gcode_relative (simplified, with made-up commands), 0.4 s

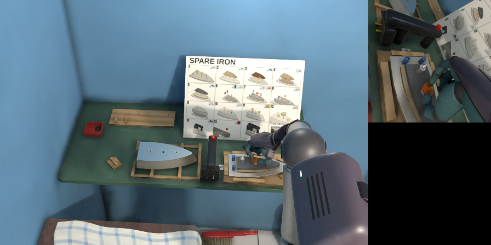R 423 -244 891, 5 0 -100, 99 10 5, 11, tips 18 28 107, 18 64 109, 7 44 67, -10 41 59, -21 41 53. Base. Camera -202 623 2014, 56 -48 -67, -66 -75 0

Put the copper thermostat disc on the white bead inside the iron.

G91 G1 X0.9 Y0.0 Z-3.1 A0.0 B0.0 C0.0 S0.0
